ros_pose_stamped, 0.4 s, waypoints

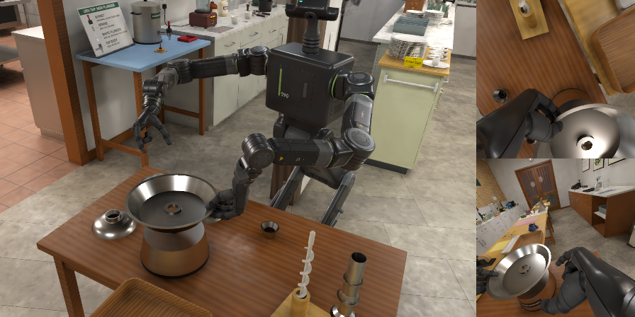R 631 -125 274, 6 76 -64, 100 -9 0, 49, tips 15 3 125, 15 91 125, 7 44 74, -10 40 66, -21 39 59. L 661 157 196, 42 -74 -53, 16 -51 84, 2, tips 15 -39 124, 21 -56 125, 3 -56 125, -12 -50 122, -28 -52 109. Base. Camera 1257 768 856, -65 -57 -50, -68 73 5
right_pose: {position: {x: 0.6309, y: -0.1248, z: 0.2736}, orientation: {x: -0.668, y: -0.613, z: -0.310, w: 0.286}}
right_gripper: {position: 0.0495}
right_thumb: {thumb_x: 0.0151, thumb_y: 0.0029, thumb_z: 0.1246}
right_index: {index_x: 0.0151, index_y: 0.0908, index_z: 0.1253}
right_middle: {middle_x: 0.0066, middle_y: 0.0439, middle_z: 0.0738}
right_ring: {ring_x: -0.0098, ring_y: 0.0403, ring_z: 0.0663}
right_little: {little_x: -0.0210, little_y: 0.0387, little_z: 0.0593}
left_pose: {position: {x: 0.6607, y: 0.1569, z: 0.1956}, orientation: {x: 0.857, y: 0.174, z: 0.149, w: 0.462}}
left_gripper: {position: 0.0025}
left_thumb: {thumb_x: 0.0154, thumb_y: -0.0388, thumb_z: 0.1237}
left_index: {index_x: 0.0211, index_y: -0.0564, index_z: 0.1254}
left_middle: {middle_x: 0.0033, middle_y: -0.0562, middle_z: 0.1247}
left_ring: {ring_x: -0.0125, ring_y: -0.0505, ring_z: 0.1219}
left_little: {little_x: -0.0280, little_y: -0.0523, little_z: 0.1093}
base: {forward: 0.0000, left: 0.0000, turn_left: 0.000}

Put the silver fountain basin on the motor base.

right_pose: {position: {x: 0.6305, y: -0.1244, z: 0.2738}, orientation: {x: -0.669, y: -0.613, z: -0.310, w: 0.285}}
right_gripper: {position: 0.0493}
right_thumb: {thumb_x: 0.0154, thumb_y: 0.0038, thumb_z: 0.1246}
right_index: {index_x: 0.0151, index_y: 0.0910, index_z: 0.1253}
right_middle: {middle_x: 0.0066, middle_y: 0.0439, middle_z: 0.0746}
right_ring: {ring_x: -0.0098, ring_y: 0.0401, ring_z: 0.0666}
right_little: {little_x: -0.0216, little_y: 0.0387, little_z: 0.0591}
left_pose: {position: {x: 0.6601, y: 0.1584, z: 0.1663}, orientation: {x: 0.849, y: 0.170, z: 0.157, w: 0.474}}
left_gripper: {position: 0.0000}
left_thumb: {thumb_x: 0.0167, thumb_y: -0.0628, thumb_z: 0.1127}
left_index: {index_x: 0.0200, index_y: -0.0406, index_z: 0.1187}
left_middle: {middle_x: 0.0042, middle_y: -0.0472, middle_z: 0.1207}
left_ring: {ring_x: -0.0124, ring_y: -0.0503, ring_z: 0.1218}
left_little: {little_x: -0.0279, little_y: -0.0523, little_z: 0.1093}
base: {forward: 0.0000, left: 0.0001, turn_left: 0.000}
